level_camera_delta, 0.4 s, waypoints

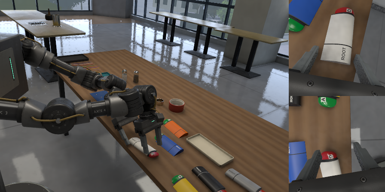R 74 568 707, 23 94 -25, -71 -1 -71, 66. L 0 632 833, 50 70 -50, -71 0 -71, 74. Camera 647, 3 45 89, 100 -7 0

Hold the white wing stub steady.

R500500500 L500502500501500500473
